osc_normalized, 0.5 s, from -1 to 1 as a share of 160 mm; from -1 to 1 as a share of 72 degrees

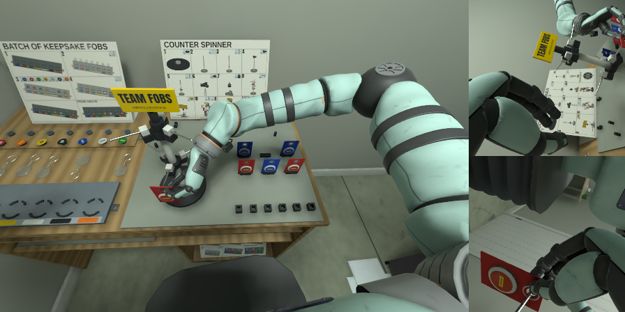R 327 89 172, 7 83 -56, -100 7 -1, 0, tips 13 34 104, 20 45 104, 6 44 105. L 332 366 311, 56 -20 -80, -30 85 -43, 14, tips 12 -26 105, 20 -53 106, 6 -53 105. Base. Head -10 48. Camera 110 -12 551, 60 -12 -79, -18 -98 2

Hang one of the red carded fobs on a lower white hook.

[0.177, -0.040, -0.051, 0.001, -0.008, 0.014, 1.00, 0.000, 0.000, 0.000, -0.006, 0.002, 0.005, 0.000, 0.000, 0.000, 0.000, 0.000, 0.000, 0.000, 0.000, 0.000, 0.64, 0.000, 0.000, 0.000, 0.000, 0.000, 0.000, 0.000, 0.000, 0.000, 0.000, 0.000, 0.000, 0.000, 0.000]
